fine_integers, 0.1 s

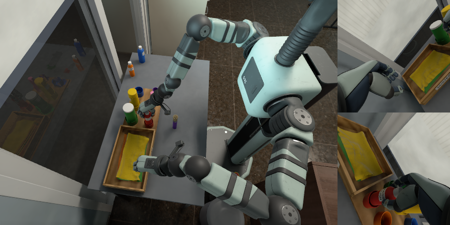R 567 -20 114, 0 0 -100, 100 10 0, 31, tips 13 17 104, 18 61 105, 3 61 105, -10 55 102. L 564 277 257, 13 -5 -99, -96 25 -14, 24, tips 12 -21 104, 17 -58 105, 3 -58 105, -10 -58 102. Base. Camera 500 461 971, -5 -50 -87, -100 7 1
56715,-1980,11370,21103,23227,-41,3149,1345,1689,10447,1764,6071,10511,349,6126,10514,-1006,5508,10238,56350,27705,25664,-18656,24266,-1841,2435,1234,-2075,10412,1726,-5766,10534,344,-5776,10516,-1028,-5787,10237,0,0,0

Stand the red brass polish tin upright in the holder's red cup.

56603,-1970,10796,21101,23236,-44,1666,1396,3305,10114,1766,5062,10323,382,5496,10337,-1008,5501,10241,56348,27728,25664,-18651,24262,-1828,2487,1285,-2003,10467,1735,-5824,10519,340,-5854,10580,-1025,-5733,10192,2,0,1
